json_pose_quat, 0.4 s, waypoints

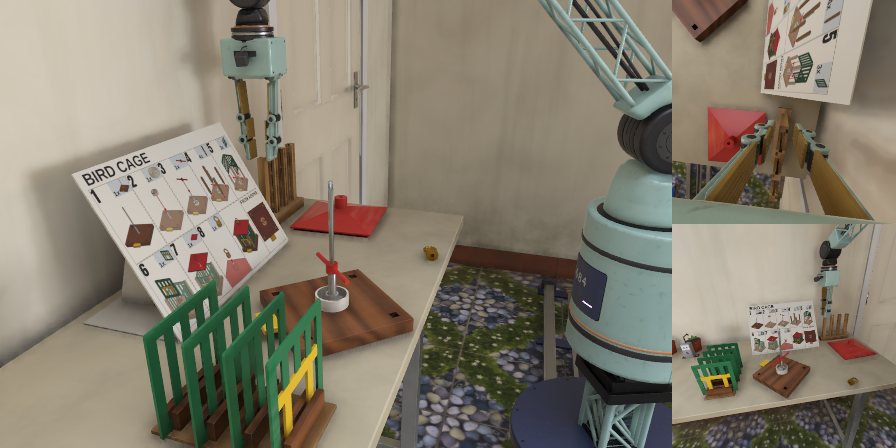R 871 -159 196, -1 0 -100, 92 -40 -1, 38. Base. Camera 767 1031 475, -5 -93 -37, -100 6 -1
{"arm": {"position": [0.871, -0.159, 0.196], "rotation": [0.002, -0.835, -0.550, 0.002], "gripper": 0.038}, "base": [0.000, 0.000, 0.000]}

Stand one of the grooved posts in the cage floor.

{"arm": {"position": [0.871, -0.159, 0.169], "rotation": [0.002, -0.835, -0.550, 0.001]}}
